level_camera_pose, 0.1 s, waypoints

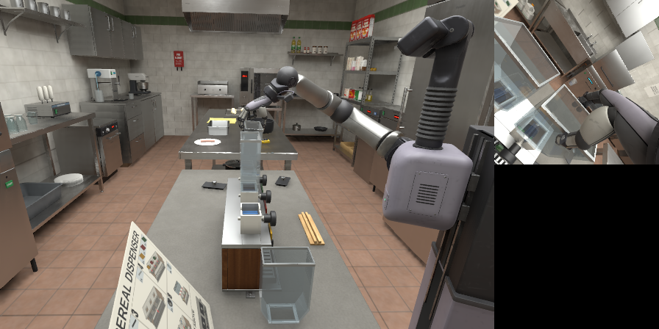R 23 192 930, -8 100 5, -100 -7 -6, 52, tips 12 7 105, 20 71 105, 6 71 105, -8 37 46. Base. Camera 563, 1 33 94, 100 -2 0
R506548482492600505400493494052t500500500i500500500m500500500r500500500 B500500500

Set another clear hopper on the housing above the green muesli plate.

R502550485499600501400499494037t502536491i499480497m499482496
